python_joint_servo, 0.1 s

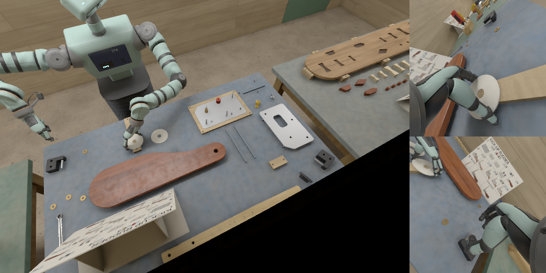R joints 48 109 -30 123 108 -61 47, 465 -344 152, 0 0 -100, 98 21 0, 25, tips 14 13 91, 14 65 91, 5 37 62. L joints 69 25 -44 87 82 -80 24, 555 -47 20, 2 -4 -100, -49 87 -5, 81, tips 12 12 103, 18 -87 105, 4 -87 105. Torso joints 192. Base. Camera 1146 98 845, -48 20 -85, 42 91 -3
right.servo_j([0.845, 1.899, -0.528, 2.153, 1.877, -1.070, 0.823])
right.gripper.move(0.025)
right.move_thumb(0.014, 0.013, 0.091)
right.move_index(0.014, 0.065, 0.091)
right.move_middle(0.005, 0.037, 0.062)
left.servo_j([1.211, 0.438, -0.774, 1.519, 1.428, -1.405, 0.419])
left.gripper.move(0.081)
left.move_thumb(0.012, 0.012, 0.103)
left.move_index(0.018, -0.087, 0.105)
left.move_middle(0.004, -0.087, 0.105)
torso.move(0.192)
base.move(0.000, 0.000, 0.000)

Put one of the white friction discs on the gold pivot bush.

right.servo_j([0.847, 1.898, -0.527, 2.152, 1.879, -1.073, 0.823])
right.move_index(0.014, 0.065, 0.092)
left.servo_j([1.227, 0.442, -0.772, 1.526, 1.443, -1.421, 0.436])
left.gripper.move(0.071)
left.move_thumb(0.012, 0.008, 0.104)
left.move_middle(0.004, -0.088, 0.105)
